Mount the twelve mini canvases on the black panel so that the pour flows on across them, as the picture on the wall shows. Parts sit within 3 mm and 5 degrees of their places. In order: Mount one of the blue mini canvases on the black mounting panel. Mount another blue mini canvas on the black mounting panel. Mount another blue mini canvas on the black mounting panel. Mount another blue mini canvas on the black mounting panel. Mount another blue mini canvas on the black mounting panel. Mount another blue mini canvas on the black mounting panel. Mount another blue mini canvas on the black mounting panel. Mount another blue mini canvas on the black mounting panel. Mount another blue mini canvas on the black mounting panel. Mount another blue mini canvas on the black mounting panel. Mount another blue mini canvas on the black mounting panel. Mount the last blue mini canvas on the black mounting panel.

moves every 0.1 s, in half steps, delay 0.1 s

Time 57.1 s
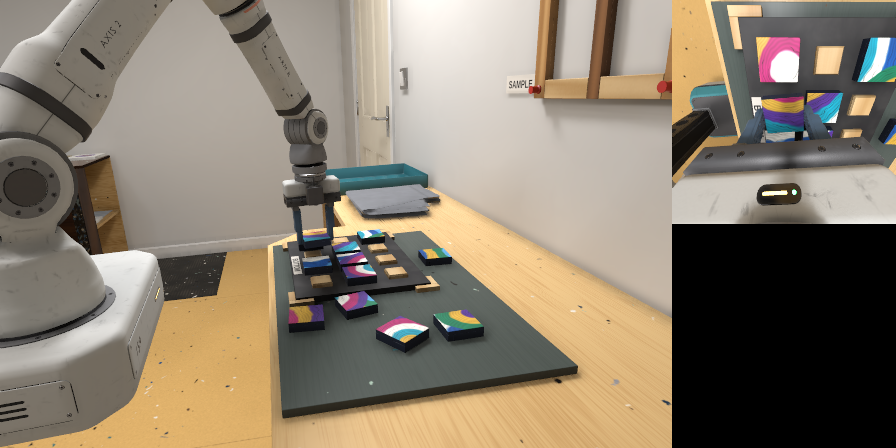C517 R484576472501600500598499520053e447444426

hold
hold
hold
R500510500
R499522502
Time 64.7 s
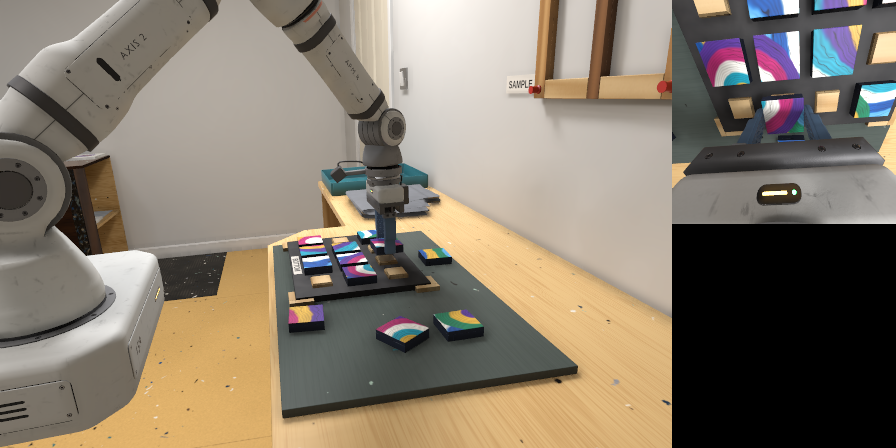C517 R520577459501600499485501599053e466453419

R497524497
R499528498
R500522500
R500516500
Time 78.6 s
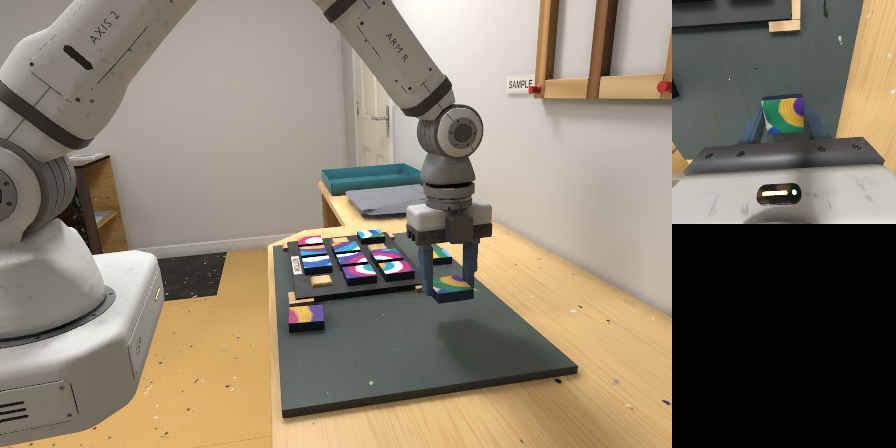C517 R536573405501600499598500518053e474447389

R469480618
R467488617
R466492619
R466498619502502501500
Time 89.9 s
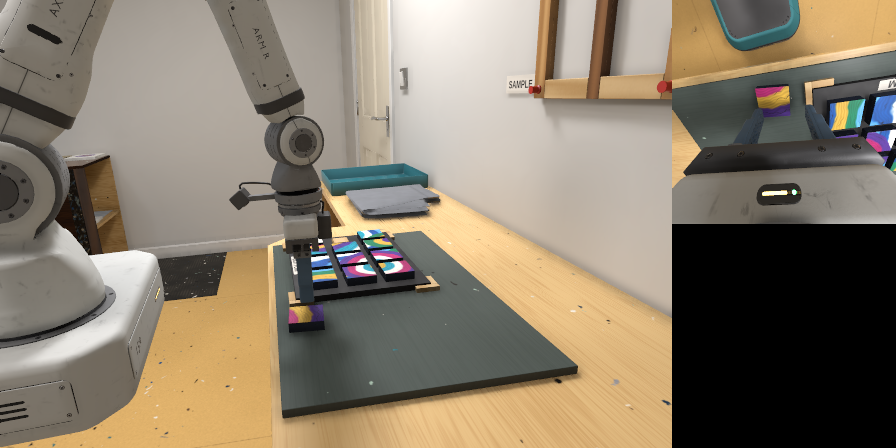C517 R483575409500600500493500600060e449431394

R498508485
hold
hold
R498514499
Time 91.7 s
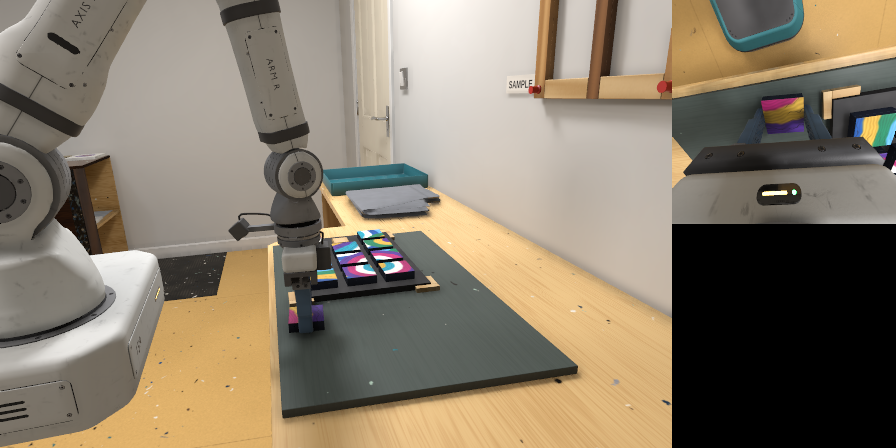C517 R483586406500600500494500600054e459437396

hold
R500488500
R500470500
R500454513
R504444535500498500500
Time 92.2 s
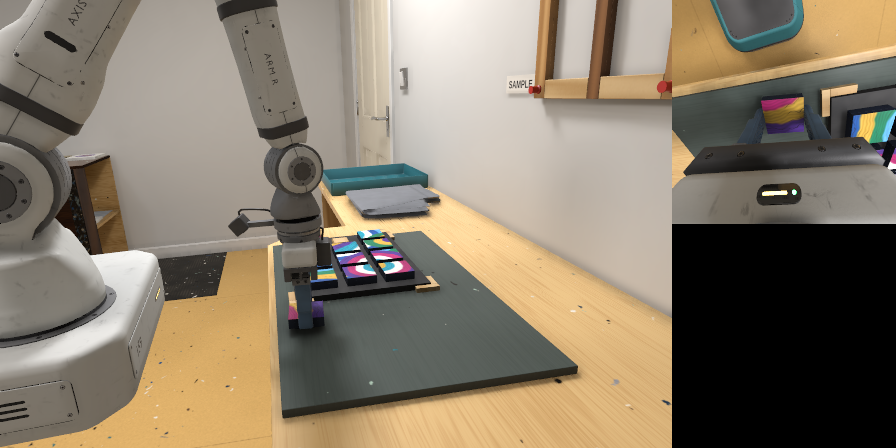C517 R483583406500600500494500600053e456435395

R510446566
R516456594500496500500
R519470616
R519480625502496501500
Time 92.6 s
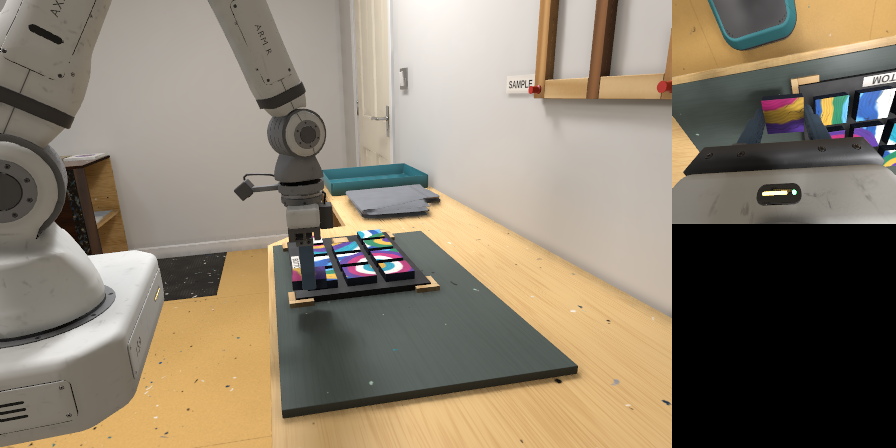C517 R485572419501600499493501600053e447431397

R519488625502496501500
R519494625
R521500625502498501500
R521504625502496501500
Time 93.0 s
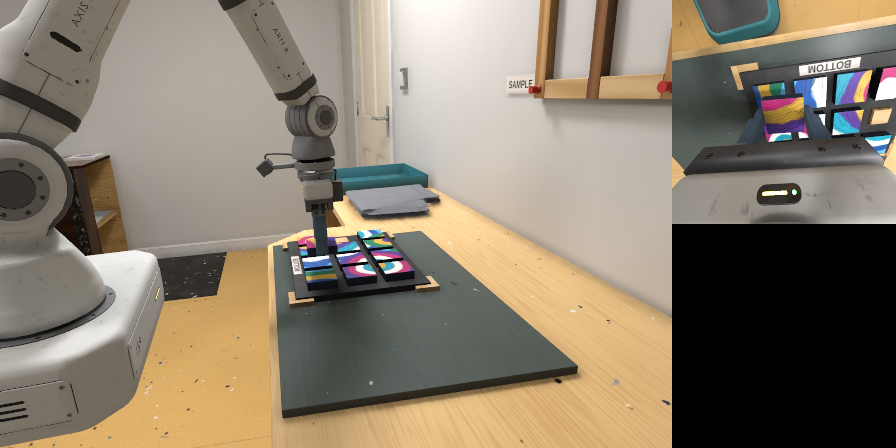C517 R490569449500600499490501600053e448437413

R521508625
R521512625500496500500
R519518616
R517522597502496501500
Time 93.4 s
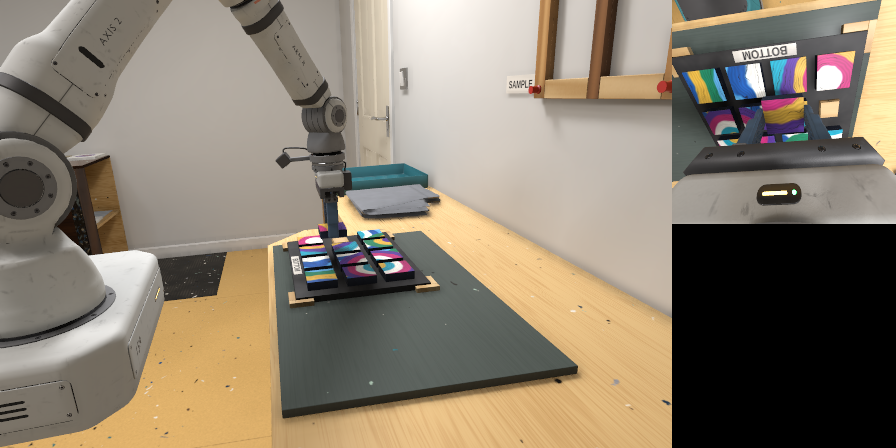C517 R495571476500600498487501599053e451448428

R512522572
R508522550502498499500
R505516531
R502508513
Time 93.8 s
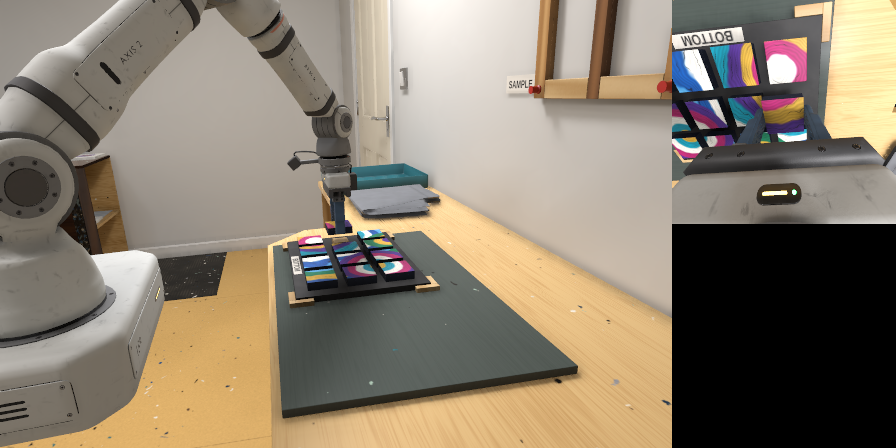C517 R497576490500600499486501599053e453456435

hold
hold
hold
R501512496
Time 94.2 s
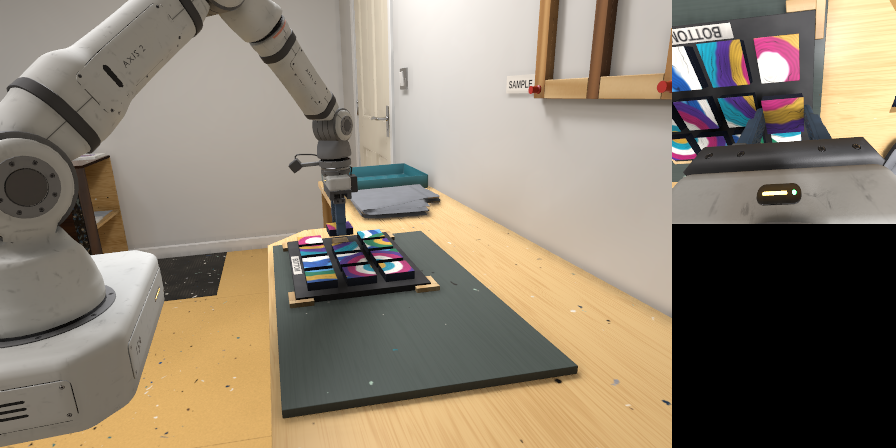C517 R497577491500600500486500599053e453456435

R501526496
R501528498
R502522501
R500516500
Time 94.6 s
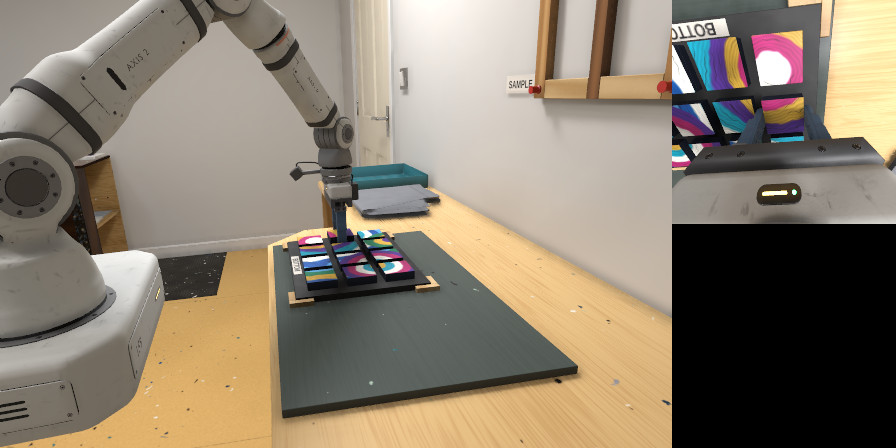C517 R498581491500600500486500599053e455458437

R501512498
R500506500
hold
hold
R500502500500500500510
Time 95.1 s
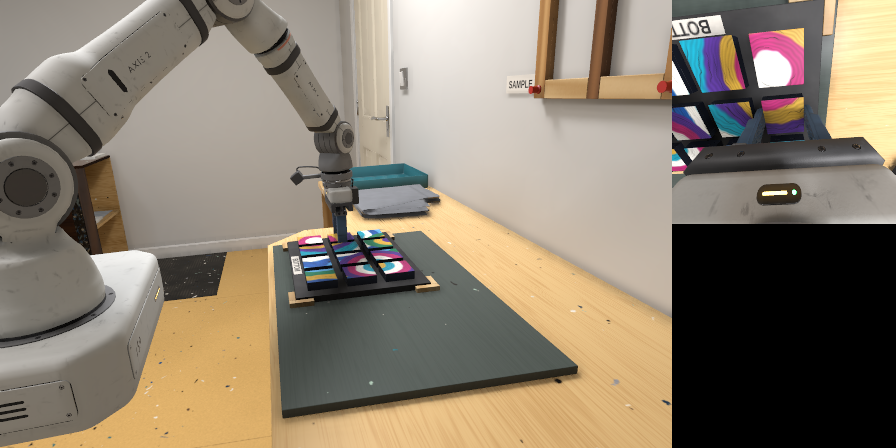C517 R498583491500600500486500599053e455460438

R500502500500500500507
hold
hold
hold
hold
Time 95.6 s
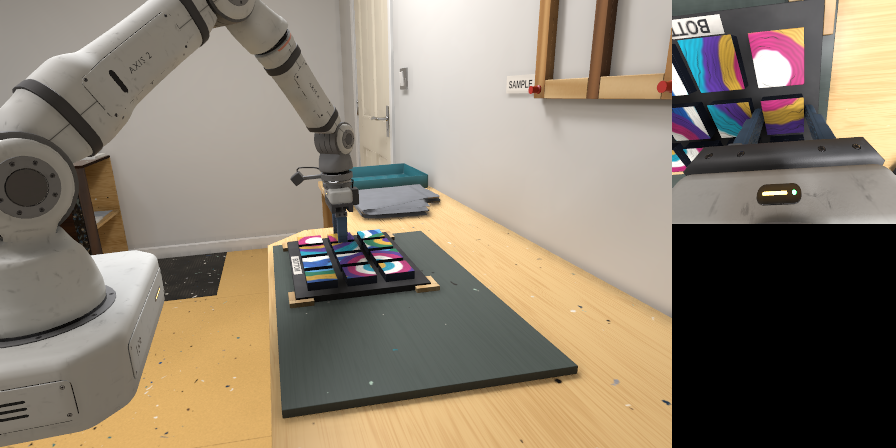C517 R498584491500600500486501599060e455460438

R500488500
R500470500
R500446494
R500426485
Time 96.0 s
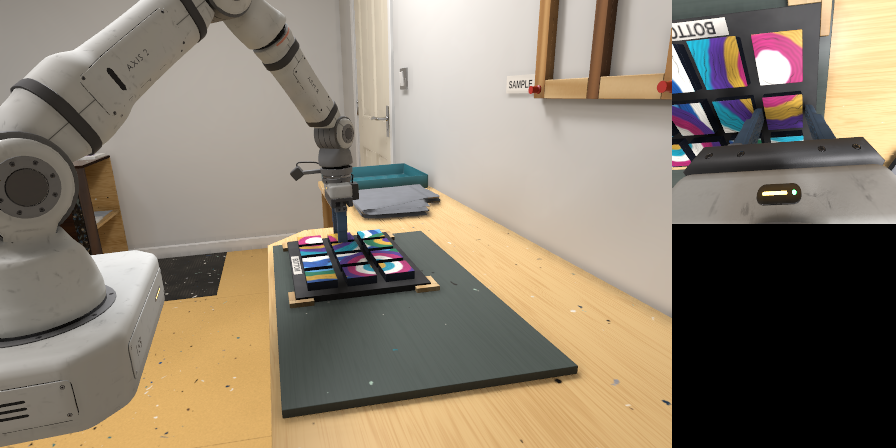C517 R498579491500600500486500599060e455459437

R504408474
R505396462
R506404458
R505424464
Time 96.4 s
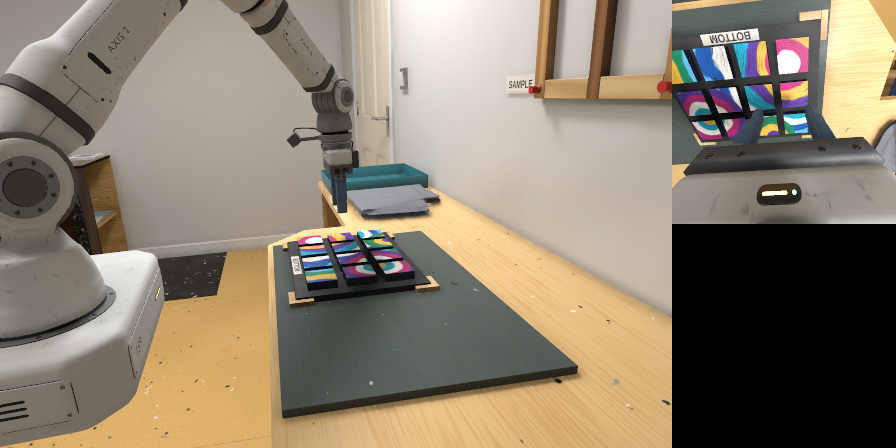C517 R499559484501600500486500599060e450447428

R503454476
R501480490
hold
hold
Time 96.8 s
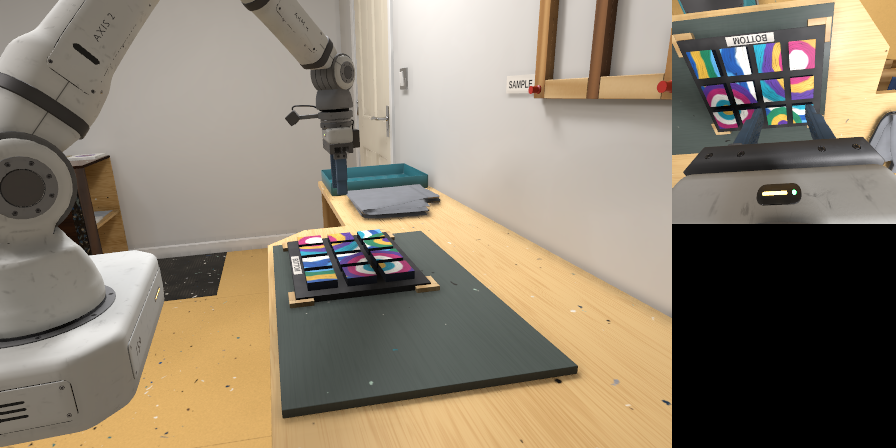C517 R499551480500600500486500599060e447441421

hold
hold
hold
hold
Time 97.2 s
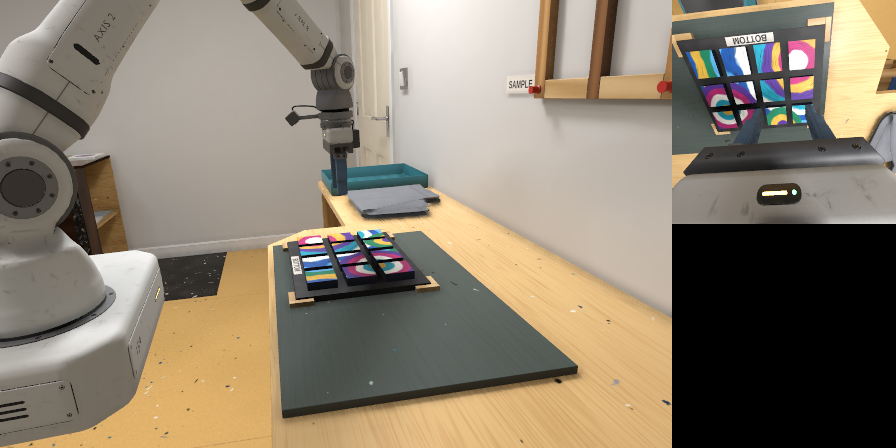C517 R499551480500600500486501599060e447441421

hold
hold
hold
hold
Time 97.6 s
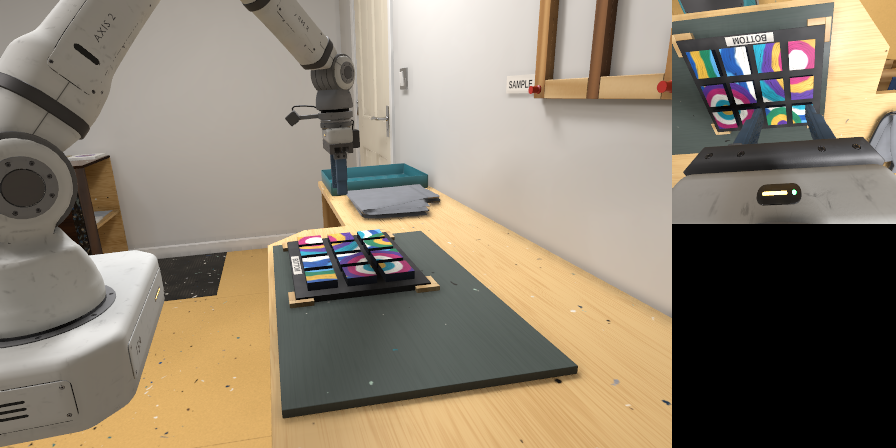C517 R499551480500600500486501599060e447441421

done
